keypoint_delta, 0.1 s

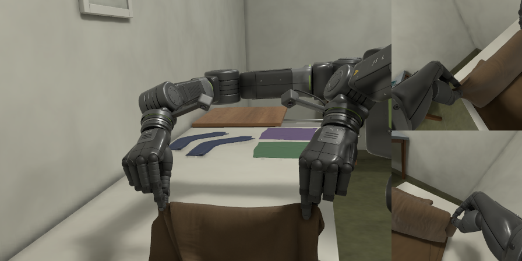R -77 263 639, 13 95 -30, -34 -24 -91, 0, tips 13 40 124, 16 54 125, 7 45 63, -10 43 55, -22 42 50. L 161 263 567, -18 98 -10, 52 18 84, 0, tips 14 -34 124, 17 -51 125, 6 -45 63, -10 -43 56, -22 -42 51. Base. Camera 1227, -1 21 98, 100 7 0

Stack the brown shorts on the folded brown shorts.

R505512516498499493498498493t506533483i507467481r500499501l500500500 L505512514500500495500500496t506464483i508535478m500500500r500500500l500500500 B500500500
